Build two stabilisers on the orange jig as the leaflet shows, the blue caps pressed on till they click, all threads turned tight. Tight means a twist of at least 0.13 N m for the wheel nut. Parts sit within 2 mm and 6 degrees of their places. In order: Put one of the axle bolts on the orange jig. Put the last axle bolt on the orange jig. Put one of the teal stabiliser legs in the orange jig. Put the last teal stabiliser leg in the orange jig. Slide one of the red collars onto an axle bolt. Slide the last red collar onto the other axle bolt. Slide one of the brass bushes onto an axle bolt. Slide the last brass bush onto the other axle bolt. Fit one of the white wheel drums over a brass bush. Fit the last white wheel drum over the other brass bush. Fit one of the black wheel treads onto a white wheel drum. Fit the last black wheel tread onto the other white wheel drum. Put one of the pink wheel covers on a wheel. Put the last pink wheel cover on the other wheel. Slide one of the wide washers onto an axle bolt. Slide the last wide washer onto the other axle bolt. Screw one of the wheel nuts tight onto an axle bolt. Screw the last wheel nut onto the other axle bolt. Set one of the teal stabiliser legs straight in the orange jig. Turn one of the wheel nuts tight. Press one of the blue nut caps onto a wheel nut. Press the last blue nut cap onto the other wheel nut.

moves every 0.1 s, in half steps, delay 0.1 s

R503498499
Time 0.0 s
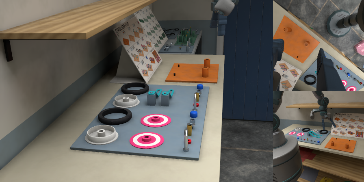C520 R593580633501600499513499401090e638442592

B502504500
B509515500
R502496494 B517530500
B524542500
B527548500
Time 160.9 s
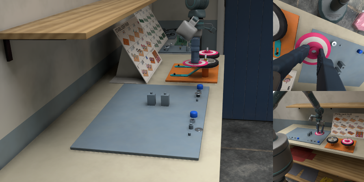C520 R562604611496599486479486403028e607463580

R555486607
R553490606
R551494602
R547498593
R538506570
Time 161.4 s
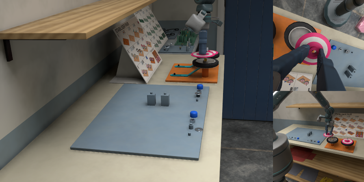C520 R574602638496599486479486403028e616468593

R526512545
R512510522
hold
hold
R502496497
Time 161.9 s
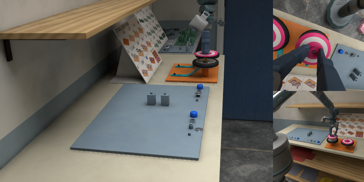C520 R578604647496599487479486403028e619472599

hold
hold
hold
R502496497
hold
R502496497
R502498497
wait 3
R502498497498500499500
R502504497
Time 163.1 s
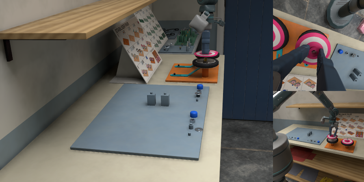C520 R578604646496599487479486403028e619472599

R503510499
R503516499
R503518499
R501516498
R499510497
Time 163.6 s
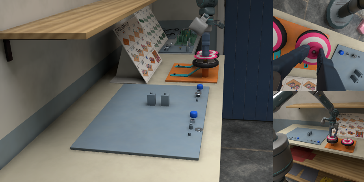C520 R579608646497599486479485403028e618475600

R502504494
R506500494
R507500497
R505498503
R502498504
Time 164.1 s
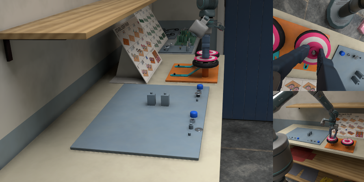C520 R579609646497599486479486403028e618476600

R499498502
R498498496
R498498492
R502500494
R506502499
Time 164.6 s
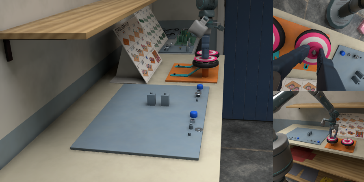C520 R578610646497599486479486403028e617476601

hold
hold
hold
R501502498
R501510498502500501500
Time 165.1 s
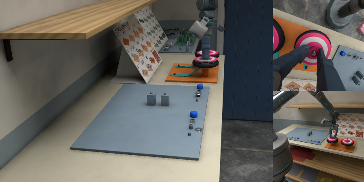C520 R579610646497599486479486403028e617476601

hold
R501502498502500501510
R502496497500500500506
hold
hold
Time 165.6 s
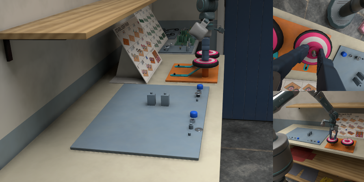C520 R578612646496599487479486403037e617477601

R501498498
hold
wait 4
R502484497
R502470494
R497452479502500501500
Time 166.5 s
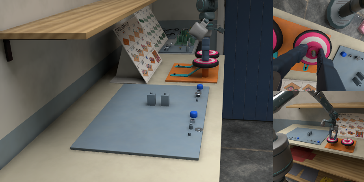C520 R578612646497599486479486403034e617477601

R490446460503498499500
R482460429503494499500
R475488405506492499500
R473514394506492499500
R471522393506490499500
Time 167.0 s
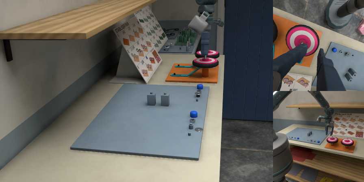C520 R575603633497599489482489402034e616466591

R473528394503490499500
R475530396503492499500
R474534397504492500500
R472536399504492500500
R474540397504492500500
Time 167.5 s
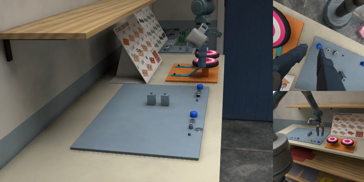C520 R568611608499600494489494401034e606464580

R474544400504492500500
R477544407504492500500
R478542419504492500500
R486536441
R493530460
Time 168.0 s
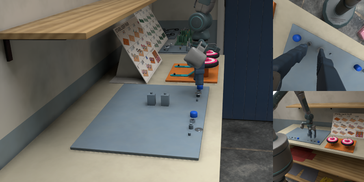C520 R562621586500600498495498400034e593469568

R499516480499498502500
hold
hold
hold
hold
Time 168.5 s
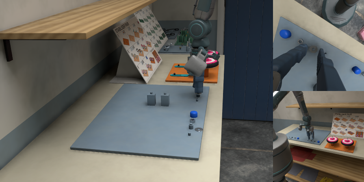C520 R561626579500600499498499400034e590472566

R500514500
R502528501
R503530502
R502518504
R503508502
